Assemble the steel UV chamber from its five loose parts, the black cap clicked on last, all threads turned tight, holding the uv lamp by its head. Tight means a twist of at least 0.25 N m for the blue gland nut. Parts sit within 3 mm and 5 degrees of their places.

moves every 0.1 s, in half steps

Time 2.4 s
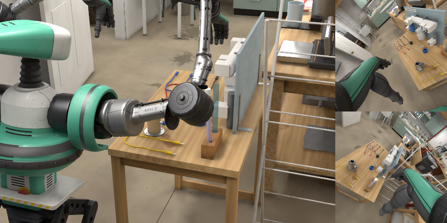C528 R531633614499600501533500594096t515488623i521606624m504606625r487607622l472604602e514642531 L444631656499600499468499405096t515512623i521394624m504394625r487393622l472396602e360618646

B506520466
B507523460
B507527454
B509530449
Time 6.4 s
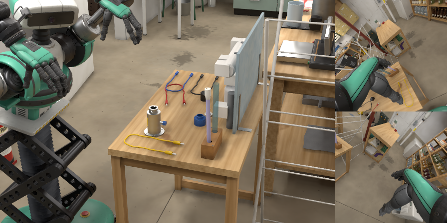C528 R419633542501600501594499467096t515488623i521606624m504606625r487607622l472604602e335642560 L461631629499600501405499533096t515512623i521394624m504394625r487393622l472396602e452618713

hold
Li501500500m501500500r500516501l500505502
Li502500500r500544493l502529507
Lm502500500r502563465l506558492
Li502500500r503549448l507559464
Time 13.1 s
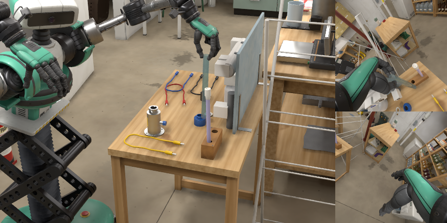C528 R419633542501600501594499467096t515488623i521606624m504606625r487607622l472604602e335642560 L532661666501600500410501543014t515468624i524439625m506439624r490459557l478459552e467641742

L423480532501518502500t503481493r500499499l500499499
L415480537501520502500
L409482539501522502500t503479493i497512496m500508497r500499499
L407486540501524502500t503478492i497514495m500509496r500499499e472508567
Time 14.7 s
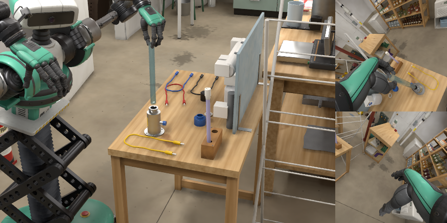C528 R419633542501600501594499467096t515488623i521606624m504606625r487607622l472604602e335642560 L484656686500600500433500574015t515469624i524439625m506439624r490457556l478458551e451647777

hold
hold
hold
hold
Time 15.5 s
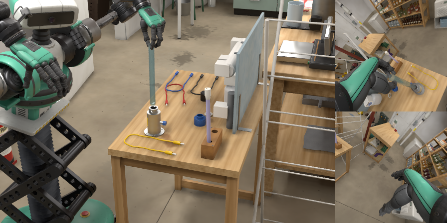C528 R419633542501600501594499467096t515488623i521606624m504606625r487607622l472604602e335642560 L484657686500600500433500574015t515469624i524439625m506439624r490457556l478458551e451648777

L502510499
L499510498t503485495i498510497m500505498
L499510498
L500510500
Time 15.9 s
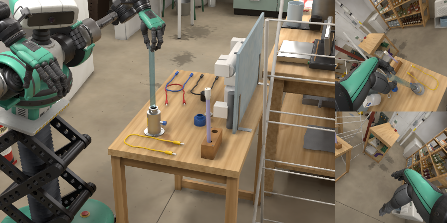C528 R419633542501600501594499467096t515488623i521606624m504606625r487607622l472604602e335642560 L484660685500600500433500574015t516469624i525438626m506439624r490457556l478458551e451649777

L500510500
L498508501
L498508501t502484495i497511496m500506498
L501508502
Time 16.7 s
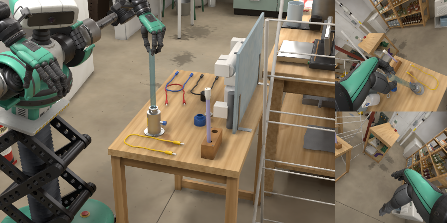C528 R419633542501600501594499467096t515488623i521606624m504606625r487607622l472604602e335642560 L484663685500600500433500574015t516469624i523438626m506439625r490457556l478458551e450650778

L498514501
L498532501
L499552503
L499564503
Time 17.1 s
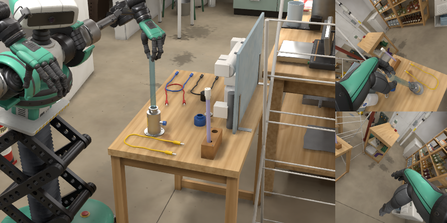C528 R419633542501600501594499467096t515488623i521606624m504606625r487607622l472604602e335642560 L484671686500600500433500574015t516469624i523438626m506439625r490457556l478458551e449653780

L499574503
L499578503
L499580503e486520518
L498582504e483518518
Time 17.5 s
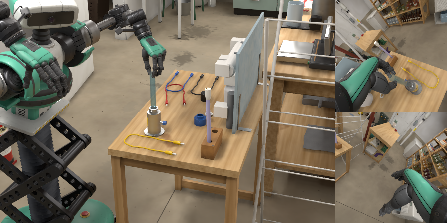C528 R419633542501600501594499467096t515488623i521606624m504606625r487607622l472604602e335642560 L484688686500600500433500574015t516469624i523438626m506439625r490457556l478458551e446658784

L499582503t501483494
L499582503t501484494m500505498
L498580501t501483494
L501578502t502480493i498513495m500507497
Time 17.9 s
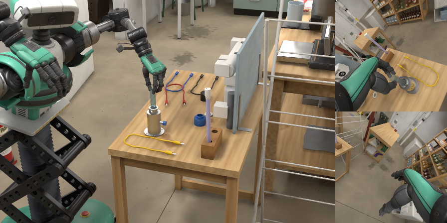C528 R419633542501600501594499467096t515488623i521606624m504606625r487607622l472604602e335642560 L483706687500600500433500574015t515469624i523439625m506439625r490457556l478458551e444663786

L500572500t503476491i498515495m500509497
L498564501t503474490i498516494m499510496
L498548501i497515494
L500532500t503478492i497513495m500508497
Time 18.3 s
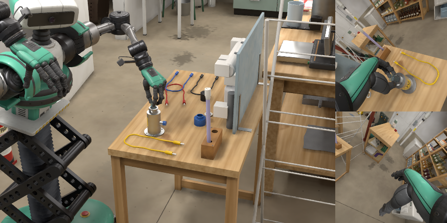C528 R419633542501600501594499467096t515488623i521606624m504606625r487607622l472604602e335642560 L483719687500600500433500574014t515468624i524439625m505440625r490457556l478458551e444666787

L500516500
Lt502486496i498510497m501504499
hold
Lt502484495m499505498
R502502503500498500500t500502501i500498501m500497500r500497500l500498501 L500502500500502500500t502487496i499508497m500504498
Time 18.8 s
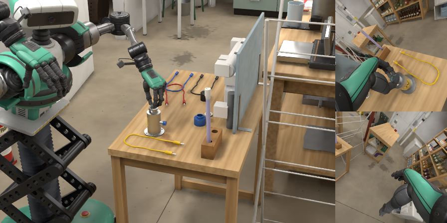C528 R418633542501600501594499467096t515488623i521606624m504606625r487607622l472604602e335642560 L483720687500600500433500574015t515469624i523439626m506439625r490457556l478458551e444667787

R509514518500492500500t500508501i500492501m500492500r500492500l500494503 L500502500500504500500t501495499i500503499m500501499
R518530536500484500500t500511501i500489501m500488500r500488500l500492504 L501502502501504502500t500501500i500499500m501499500
R529548553500474500500t500512500i500487500m500488500r500488500 L501500502i500499500m500499500
R537560566500468500500t500512500i500489500m500488500r500488500l501496502 L500494500t500502500i500498500m500498500
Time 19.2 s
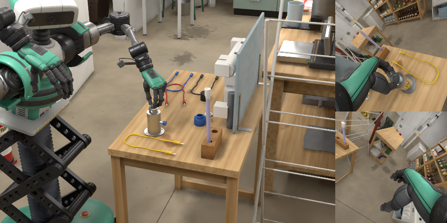C528 R422639549501600500598499478081t515499624i521594625m504595625r488595622l472597606e337648558 L483720687500600500435500576018t515471624i524437626m507438625r490457556l478458551e444667787

R539566573500466500500t500502500i500499500m500499500r500494500l501494503 L500472500t500502500i500498500m500497500
R537566574500464500500t500513501i500494501m500496500r500493500l501491503 L506452506500498500500t500506500i499494500m500493500r500501502l500501501
R535566575500464500500t500503500i500498500r500498500l500501500 L537466524499490498500t500510500i500489500m500489500
R536564576502464499500t500504500m500495500r500497500l499500500 L570496543500482500500t500515500i500485499m500485500r500501505l501502505
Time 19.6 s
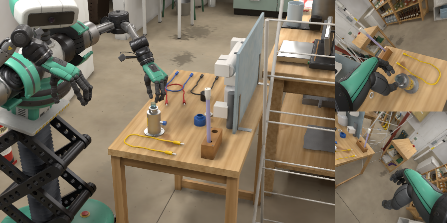C528 R430654565501600500600499504064t515510625i521587626m504589625r488586622l473588610e344661553 L487713689500600500432500574030t515476624i523431626m506431625r490458557l478459551e443666787

R538564575503464501500t500500499i500498499m500495500l499499500 L588522553500478500500t500511500r500501504l501501504
R539566573501466502500t500510500i500496500m500497500e487476506 L591538554500478500500i500494500r500501507l501501506
R539566573500466500500t501526496i500488499m500493499l500498500e483446511 L588544553500478500500t500502500
R537566574502464499500t500499500i500499500m500499500l499503499 L587546552500478500500r500501504l500501504
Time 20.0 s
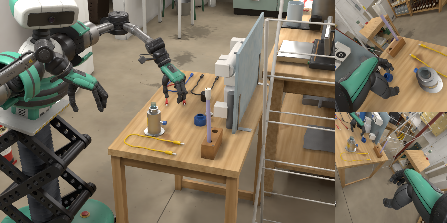C528 R438668581500600500595500530050t515518624i521582625m504584625r488585622l473584611e343657554 L506720700499600500421499562052t515487624i524420625m507420625r490459564l479460557e443667788

R539564573502466499500l499504499 L590546552499478498500r500500502l500500502e516502488
R540564572502466499500 L590546552501478497500l500500501e518500487
R539566573502464499500 L590544552501478497500
R539566573501464497500i500501500 L588548553500478500500
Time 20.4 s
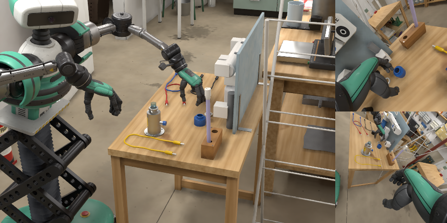C528 R447682597499600500584501554059t515510624i521584625m504584625r488585622l473586610e348641557 L525730712500600500412500548052t515487624i524420626m507420625r490460566l478461559e446668785

R540566572501466497500t500499500l500503499 L586552550500478500500
R540566572502466499500 L579554547501480497500
R539566573502466499500 L555554531501484497500
R539566573500464500500l499502499 L530546517501488497500
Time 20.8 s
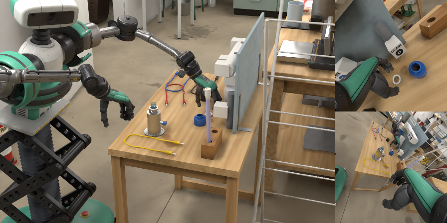C528 R455697612499600500567501574060t515510624i521584625m504584625r488585622l473586610e366632559 L540742721499600500406499535052t515487624i524420626m507420625r490460566l478461559e452671779

R539564573499464498500 L510526505
R538562568501466497500 L503510501
R531550556502474499500 L500500500500500500500
R521536541502482499500l500503499e556528507
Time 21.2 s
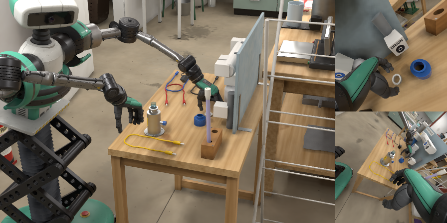C528 R462710626499600499548501588060t515510624i521584625m504584625r488585622l473585610e386633563 L542746722500600500406500533052t515487624i524420626m507420625r490460566l478461559e453672778

R512518523501490497500
Rl499503499
Rl499503499
hold
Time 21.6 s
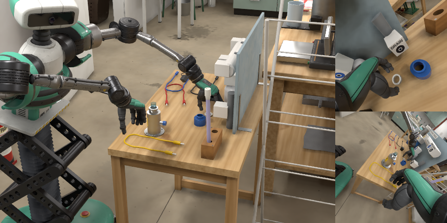C528 R464712629500600500544500590060t515510624i521584625m504584625r488585622l473584611e390636563 L542745722500600500406500533052t515487624i524420626m507420625r490460566l478461559e453672778

Li500499500
Lt500502501i499496501m499504499
R500500500 Lt500510501i497487501m498517489
Lt500519500i495480499m499531471
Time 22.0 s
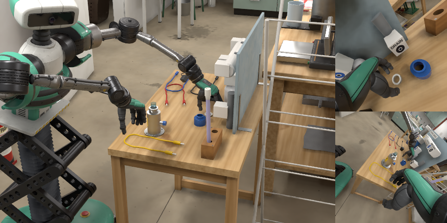C528 R464712629500600500544500590060t515510624i521584625m504584625r488585622l473584611e390636563 L542745722500600500406500533056t515492625i522412627m505431619r490460566l478461559e453672778

Lt500522498i494480497m500531458
Li494487497m502517464
Lm501506478
hold
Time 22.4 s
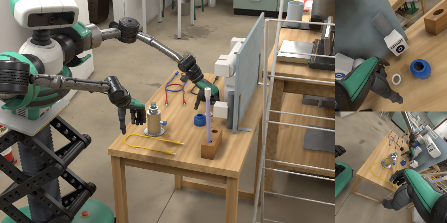C528 R464712629500600500544500590060t515510624i521584625m504584625r488585622l473584611e390636563 L542745722500600500406500533071t515511623i515395624m506456577r490460566l478461559e453672778

Lm500501496
Lt500501500
L500500500t500490501i500512502
L500502500t500485501i500518498
L499504498t500488501i500517495
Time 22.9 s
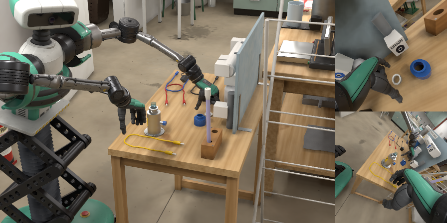C528 R464712629500600500544500590060t515510624i521584625m504584625r488585622l473584611e390636563 L542746722500600500406500533060t515506624i515406625m506456574r490460566l478461559e453672778

L499504498t500491501i500512488
L500504500i500510485
L500504500t500499497i500504492
L497504499t500496494i500503494
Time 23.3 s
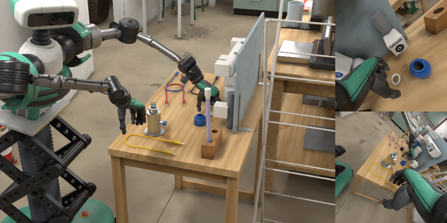C528 R464712629500600500544500590060t515510624i521584625m504584625r488585622l473584611e390636563 L542747722500600500406500533043t515496625i515421610m506456574r490460566l478461559e454673778

L497504499t500492487i500501498
L500504500t501487487i500502499
L500504500t502483497i502510497m500500498r500500498l501500499
L500504500t500501499i500500499m500501500r500500501l501500500
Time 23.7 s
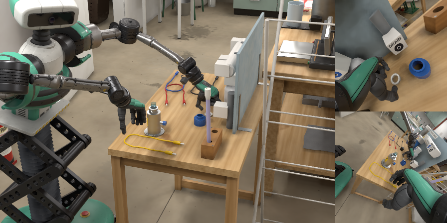C528 R464712629500600500544500590060t515510624i521584625m504584625r488585622l473584611e390636563 L542748722500600500406500533028t516483613i516424608m506456574r490460565l479461559e454673777

Lt499501497i500501499m500501500r500500501
L500502500t499504492i499495501m500500501l500500501
Lt500500494
Lt501500496
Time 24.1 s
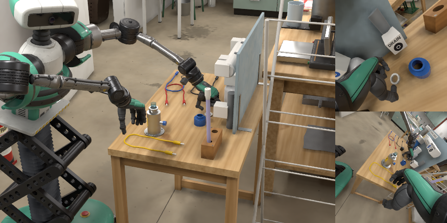C528 R464712629500600500544500590060t515510624i521584625m504584625r488585622l473584611e390636563 L542748722500600500406500533029t516484608i516423607m506457574r490460566l479461560e454673777

Lt500500499i500499500
hold
L497500499
L497502499
L500506500
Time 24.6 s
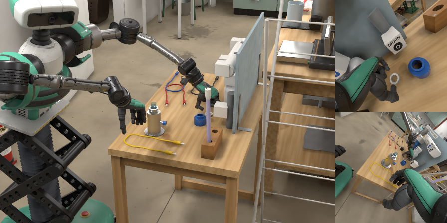C528 R464712629500600500544500590060t515510624i521584625m504584625r488585622l473584611e390636563 L542749722500600500406500533030t515484607i516422607m506456574r490460566l479461560e454673777

L500508500
L500508500e502496496
L500510500
L500508500
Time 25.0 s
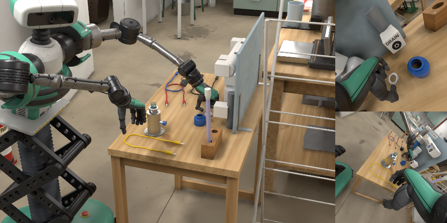C528 R464712629500600500544500590060t515510624i521584625m504584625r488585622l473584611e390635563 L542751722500600500406500533030t515484607i516422607m506456574r490460566l479461560e454673777

L498512501
R500500500 L501510502
L500510500
L500510500
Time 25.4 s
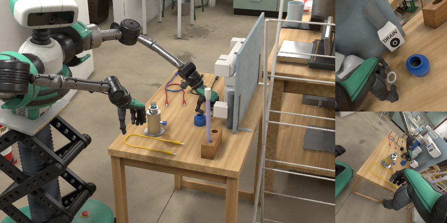C528 R464712629500600500544500590060t515510624i521584625m504584625r488585622l473584611e390635563 L542753722500600500406500533030t515484607i516422607m506456574r490460566l479461560e455674776

L500510500
L500508500
hold
L500500500
Lt501500500
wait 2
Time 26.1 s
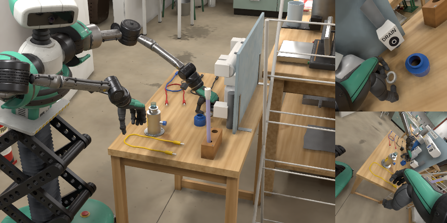C528 R464712629500600500544500590060t515510624i521584625m504584625r488585622l473584611e390635563 L542754722500600500406500533029t516484607i516422607m506456574r490460566l479461560e455674776

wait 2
Lt501495499i501505500
L498500501
Lt501494499
Lt500497500i500505500
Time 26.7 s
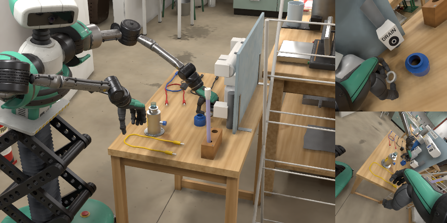C528 R464712629500600500544500590060t515510624i521584625m504584625r488585622l473584611e390635563 L542754722500600500406500533022t517479606i517427607m506456574r490460566l479461560e455674776

Li500505500
Lt500499500i500505500
Lt500503500i500501500
Lt500500499i500502499m500500499r500500499l500500499
L500500500t500497499i501503498m500500497r500500497l500500497
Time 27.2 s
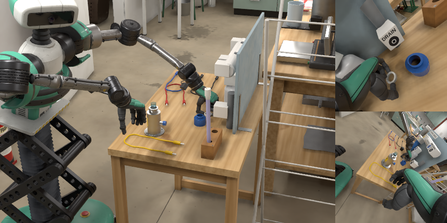C528 R464712629500600500544500590060t515510624i521584625m504584625r488585622l473584611e390635563 L542754722500600500406500533021t517480606i517431608m506456574r490460566l479461560e455674776

L500502500l501500497
Lt501496500i501505499m500500497r500500497
L499502498m500500497r500500497l501499498
Lm500500497l500500498
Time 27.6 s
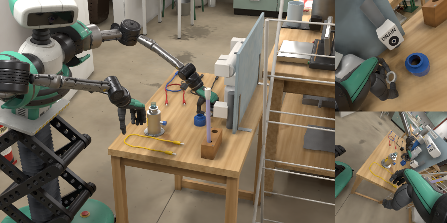C528 R464712629500600500544500590060t515510624i521584625m504584625r488585622l473584611e390635563 L542754722500600500406500533018t517477606i517432607m506456570r490460563l479460556e455674776

L500504500t500497499m500500497r500500497l500500498
Lm500500497r500500497l500500498
L498504501
Lm500500497r500499497l500499498
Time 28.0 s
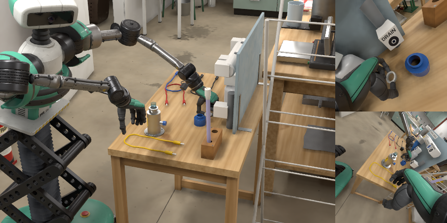C528 R464712629500600500544500590060t515510624i521584625m504584625r488585622l473584611e390635563 L542754722500600500406500533018t517477606i517431607m506456567r490460559l479460554e455674776

hold
Lm500500497l500499498
Lm500499498r499499498
hold
L500496500
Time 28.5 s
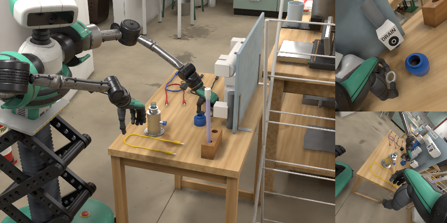C528 R464712629500600500544500590060t515510624i521584625m504584625r488585622l473584611e390635563 L542754722500600500406500533018t517477606i517431607m506455563r490458556l478459551e455674776

L500488500
L497474499500502500500
L491460496500504500500
L474448485500510500500
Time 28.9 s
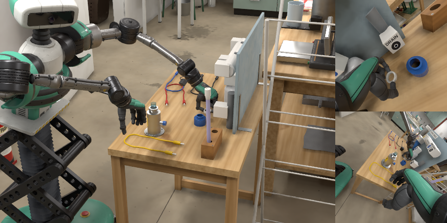C528 R464712629500600500544500590060t515510624i521584625m504584625r488585622l473584611e390635563 L540748721500600500406500535018t517477606i517431608m506455563r490458556l478459551e454673777

L448440469500516500500
L426440457500520500500
L417444451500520500500
L413450448500520500500
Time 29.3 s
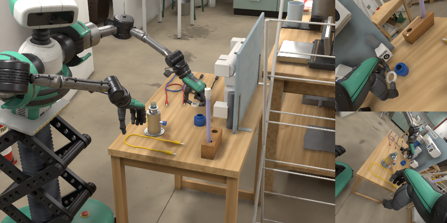C528 R464712629500600500544500590060t515510624i521584625m504584625r488585622l473584611e390635563 L525736712501600500412501548018t517477606i517431608m506455563r490458556l478459551e448670784

L412450447501522502500
L413450448499522503500
L413450448499522503500
L410450448499522503500
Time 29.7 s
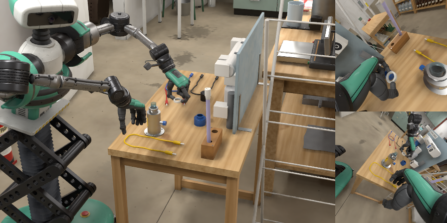C528 R464712629500600500544500590060t515510624i521584625m504584625r488585622l473584611e390635563 L506725701500600500421500561018t517477606i517431608m506455563r490458556l478459551e443668787

L412450447500522500500
L412454447500522500500
L412458447499522503500
L427478456499518503500
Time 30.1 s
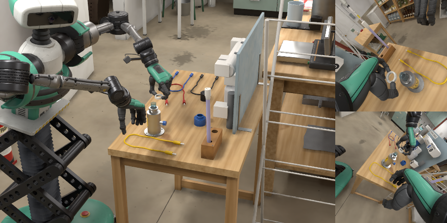C528 R464712629500600500544500590060t515510624i521584625m504584625r488585622l473584611e390635563 L488716689500600500431500573018t517477606i517431608m506455563r490458556l478459551e442666788

L454510472501512502500e508494497
L477524486
L492516495498502501500
L497504499498502501500
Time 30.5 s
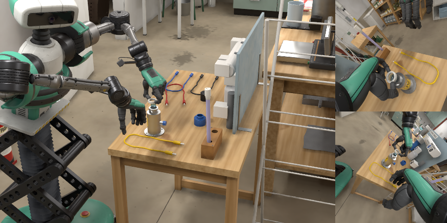C528 R464712629500600500544500590060t515510624i521584625m504584625r488585622l473584611e390635563 L483719687500600500434500576018t517477606i517431608m506455563r490458556l478459551e444666787

L500500500
hold
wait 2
L503500501
L506502501
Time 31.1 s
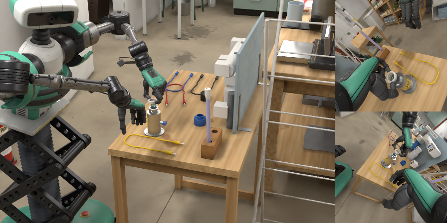C528 R464712629500600500544500590060t515510624i521584625m504584625r488585622l473584611e390635563 L484719687500600500435500576018t517477606i517431608m506455563r490458556l478459551e444666787

L504504500
L502508499
L500510500
L500510500
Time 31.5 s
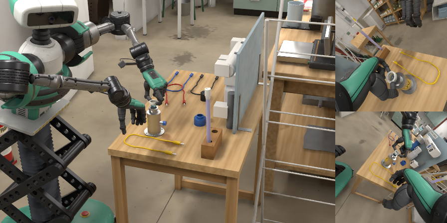C528 R464712629500600500544500590060t515510624i521584625m504584625r488585622l473584611e390635563 L484721687500600500435500576018t517477606i517431608m506455563r490458556l478459551e444666787

L500508500
L500508500
L498510501
L498510501
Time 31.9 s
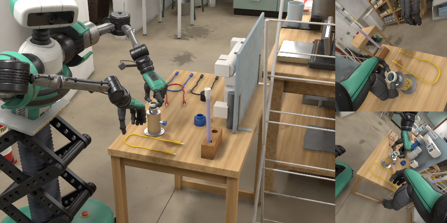C528 R464712629500600500544500590060t515510624i521584625m504584625r488585622l473584611e390635563 L484723687500600500435500576018t517477606i517431608m506455563r490458556l478459551e444667787

L500510500
L500510500
L500510500
L500510500
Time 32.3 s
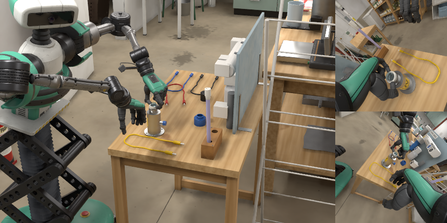C528 R464712629500600500544500590060t515510624i521584625m504584625r488585622l473584611e390635563 L484725687500600500435500576018t517477606i517431608m506455563r490458556l478459551e444667786

L500508500
L500500500
hold
hold
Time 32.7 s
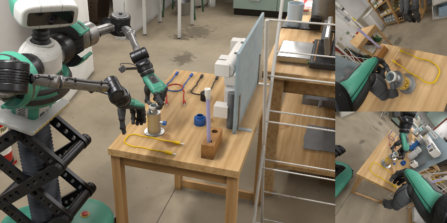C528 R464712629500600500544500590060t515510624i521584625m504584625r488585622l473584611e390635563 L484725687500600500435500576018t517476606i517431608m506455563r490458556l478459551e444668786

hold
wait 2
L498500501500502500500t499498499r500499500
L498500501500504500500t499499500i500502500
L500498500t500501500i500499500r500501500
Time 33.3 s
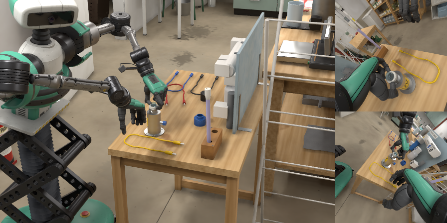C528 R464712629500600500544500590060t515510624i521584625m504584625r488585622l473584611e390635563 L484725687500600500436500577018t517476606i517431608m506455563r490458556l478459551e444668787

L500494500r500501500
L500474500t500502500i500498500
L501452502500498500500t500503500i500498500
L509450504500488500500t499505500i499495500m500500501
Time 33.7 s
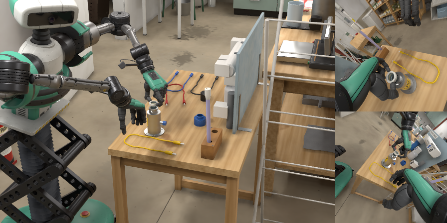C528 R464712629500600500544500590060t515510624i521584625m504584625r488585622l473584611e390635563 L484720687500600500436500577022t517479607i517428608m506455563r490459556l478459551e444667787

L519462507500474500500t499505500i499494499m500501505r500501502l500501504
L530480510500466500500m500502507r500501506l500501503
L536496513500464500500i500498500m500501507r500501505l501502504
L539508513500464500500m500500506l501501504
